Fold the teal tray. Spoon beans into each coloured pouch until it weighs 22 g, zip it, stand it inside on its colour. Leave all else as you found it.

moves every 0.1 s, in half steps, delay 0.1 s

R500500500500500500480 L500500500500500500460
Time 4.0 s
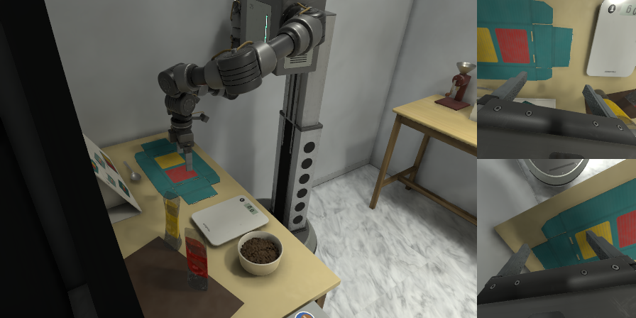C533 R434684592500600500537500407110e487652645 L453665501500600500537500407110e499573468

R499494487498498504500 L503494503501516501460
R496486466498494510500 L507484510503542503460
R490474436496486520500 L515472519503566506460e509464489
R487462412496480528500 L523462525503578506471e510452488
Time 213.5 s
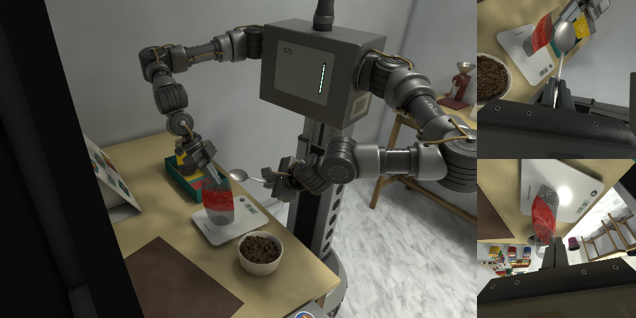C533 R485663466553581476540501592001e428593541 L520650451459563567527438574009e610591393

hold
hold
hold
hold
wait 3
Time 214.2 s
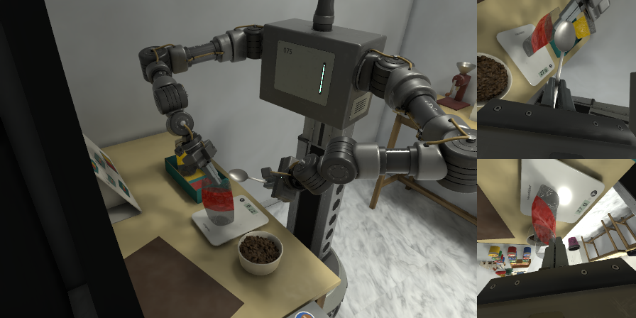C533 R485663466553581476540501592001e428593541 L520650451459563567527438574009e610591393

hold
hold
hold
hold
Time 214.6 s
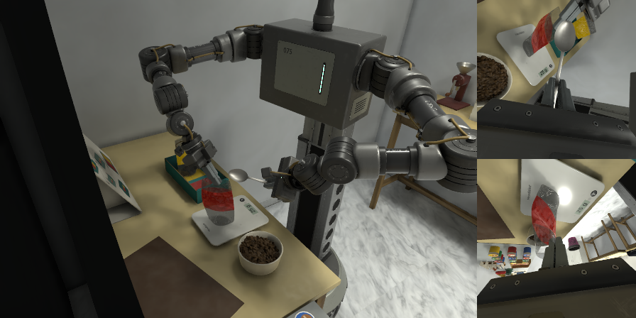C533 R485663466553581476540501592001e428593541 L520650451459563567527438574009e610591393

hold
hold
hold
hold
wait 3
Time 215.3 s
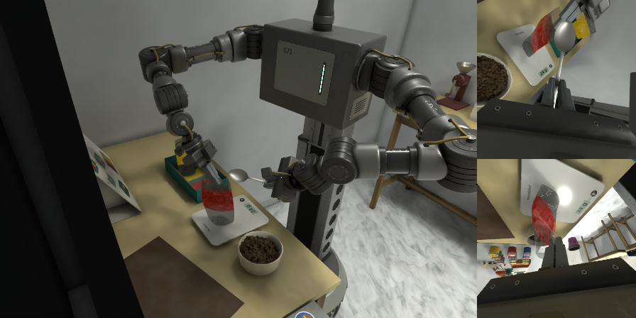C533 R485663466553581476540501592001e428593541 L520650451459563567527438574009e610591393

hold
hold
hold
hold
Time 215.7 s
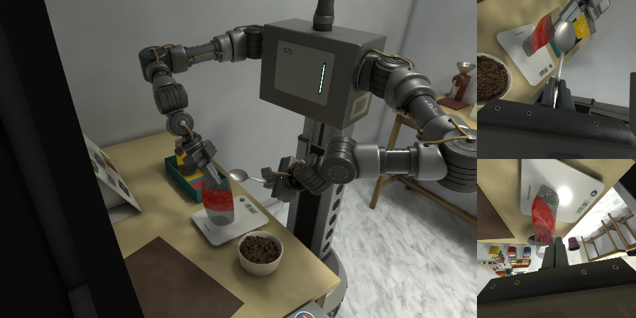C533 R485663466553581476540501592001e428593541 L520650451459563567527438574009e610591393

hold
hold
hold
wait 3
R506500497500500500530
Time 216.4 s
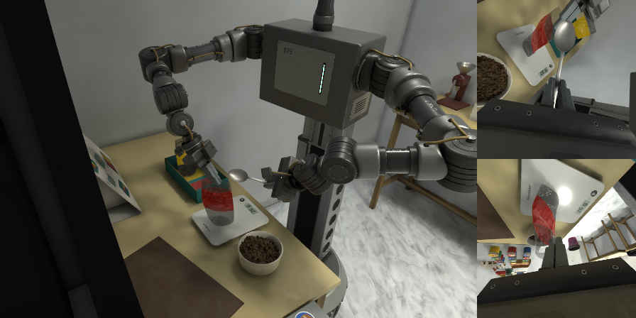C533 R485663466553581476540501592001e428593541 L520650451459563567527438574009e610591393

R510498496
R512490495
R510476496
R507456496
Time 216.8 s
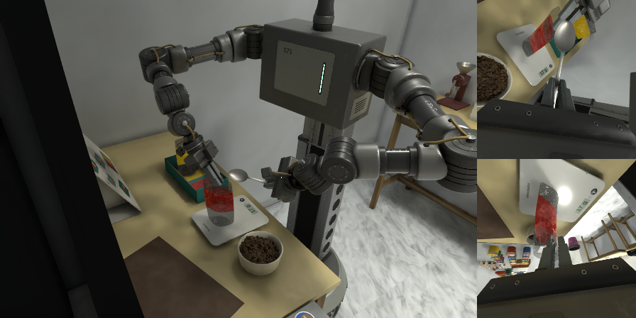C533 R486662465553581476540501591016e428593540 L520650451459563567527438574009e610591393

R504440499
R500436500
R500444500
R500466500
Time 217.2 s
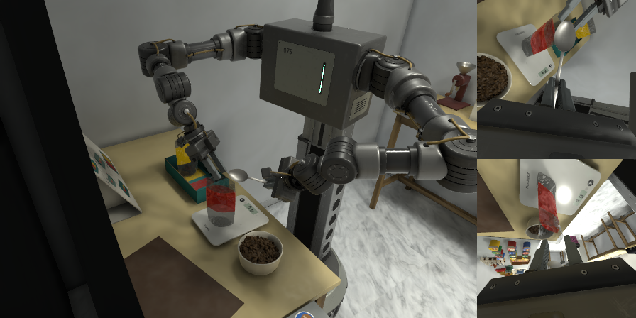C533 R487652465553581475540501591031e428587540 L520650451459562567527438574009e610591393

hold
R500498500
hold
hold
R487502509504504499500 L526506490490506492500
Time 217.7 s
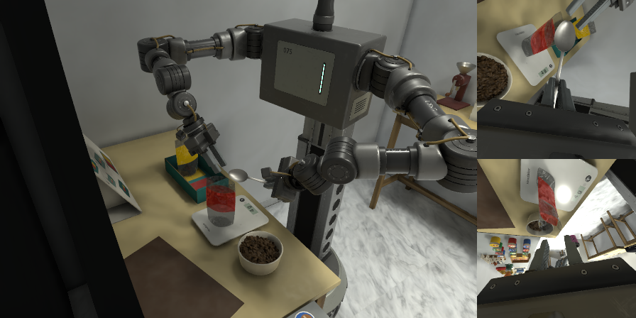C533 R487648465553581476540501592031e428585540 L520650451459563567527438574009e610591393

R469502520506506497500 L551514476480512483500
R448496531506508495500 L574524454465518470500
R433490539505510493500 L582532436451524458500
R423484546500510492500 L573534423441528453500
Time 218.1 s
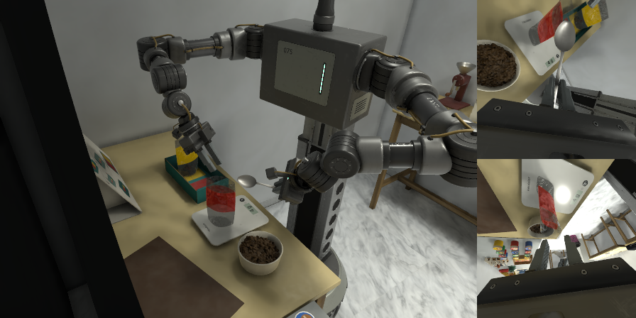C533 R482648468554581476543498590031e426585544 L529652446470574561526445579009e610586393

R426482546496506490500 L554532416439528453500e398430509
R440486538493504490500 L533532411437528455500e373422521
R459490526493502493500 L517528412437526457500e352416540
R480496513 L501524418441524462500e346432554
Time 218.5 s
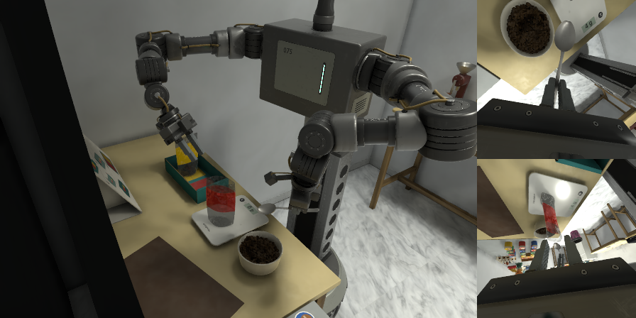C533 R468644476558577472548496588031e421584558 L540659430505596529529471591009e592572395

L492518429448520466500e363450557
L492510456466512480500e409476542
hold
R503500500
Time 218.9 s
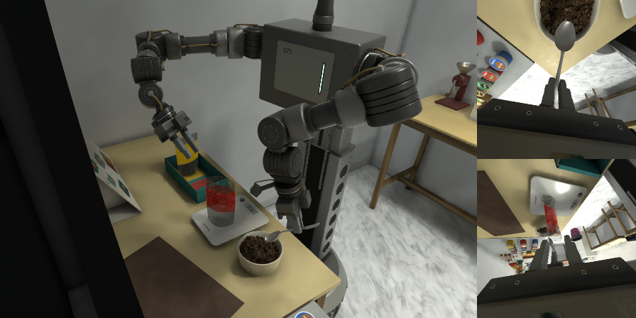C533 R465644478559575471548497588031e421584561 L540663417529596494537495593009e567562404

hold
L500500500
L500510500
L501528499
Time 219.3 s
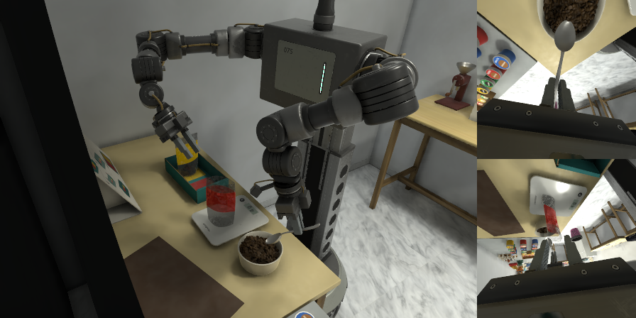C533 R465644478559576471548497588031e421584561 L540663416529595492537496593009e566562404

L507548496503502500500
L510560496
L506558497503502503500
L496550501501502504500
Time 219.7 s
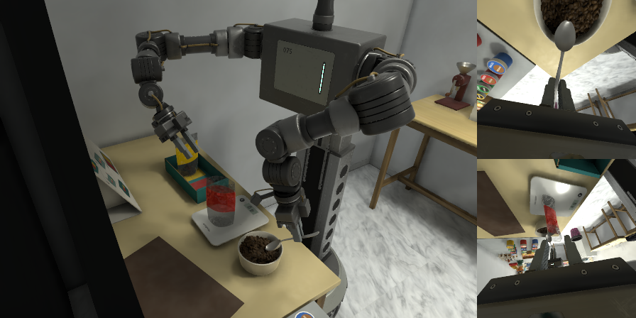C533 R465644478559575471548497588031e421584561 L541671416529595493538495592009e566568403

L487540506503502506500
L484536509503500506500
L481532509502500509500
L481532509504500510500
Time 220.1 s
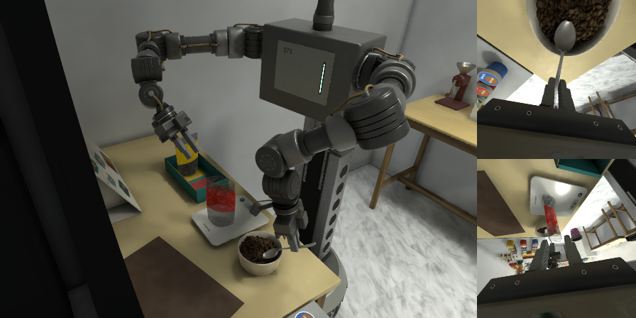C533 R465644478559575471548497588031e421584561 L539680417526596495539495592009e565574403

L477530510506500516500
L474528513510500523500
L474524513515500532500
L478516509518500538500
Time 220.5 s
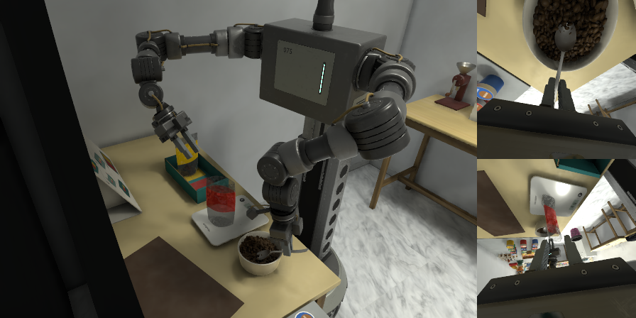C533 R465644478559575471548497588031e421584561 L535686419516599499540495592008e568579402

L488508505519500542500
L496500501520500546500e619518467
L504498499520500546500
L509496498520500546500
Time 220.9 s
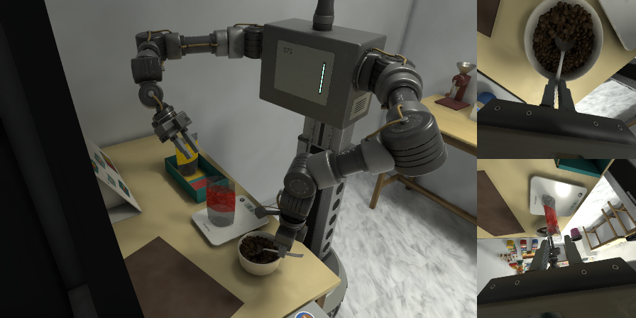C533 R465644478559575471548497588031e421584561 L532688420489599511541494591008e586583395

L512496495522500545500
L512494495522500545500
L515486492515500535500
L514472495
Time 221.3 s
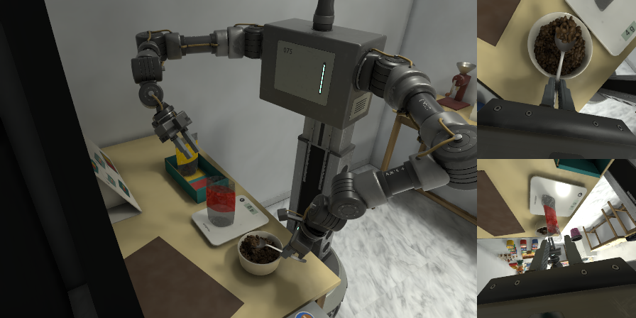C533 R465644478559575471548497588031e421584561 L533688419460588524543494590008e611590393

L509470498
L503482500
hold
hold
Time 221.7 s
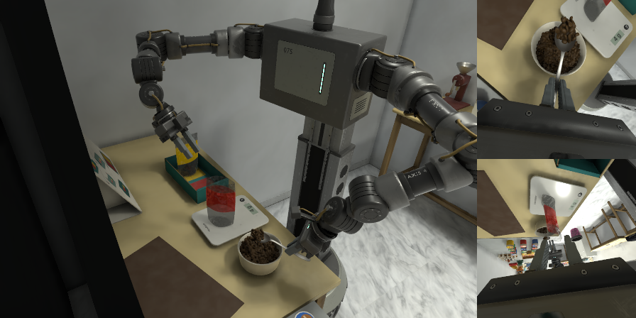C533 R465644478559575471548497588031e421584561 L535683418453584527543495590008e620589394

hold
hold
hold
L501496513500504500500
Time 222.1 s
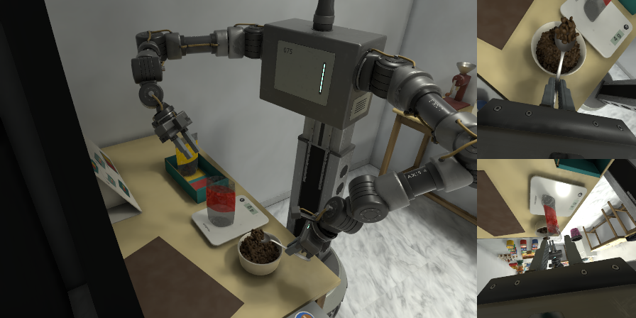C533 R465644478559576471548497588031e421584561 L536683418454584527543495590008e620589394

L503492527500508500500
L501478543500512500500
L496462552501516501500
L487440560501518501500
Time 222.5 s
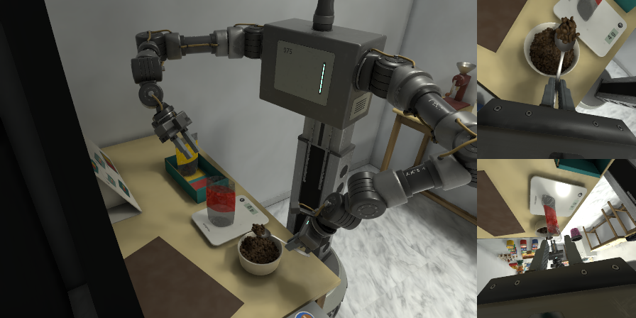C533 R465644478559575471548497588031e421584561 L536681423455585529547495588008e619588394

L481426563500516500500e471456494
L472418561500512500500
L465418559500510500500
L456420556
